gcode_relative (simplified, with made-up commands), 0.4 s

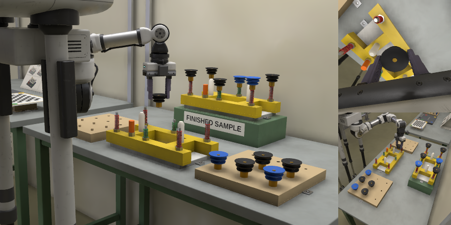R 676 93 149, 0 -1 -100, 92 -40 0, 55. Base. Camera -397 -976 407, 71 67 -21, 69 -72 2

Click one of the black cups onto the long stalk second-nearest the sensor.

G91 G1 X4.5 Y65.1 Z-6.0 A0.0 B0.0 C0.0 S42.9
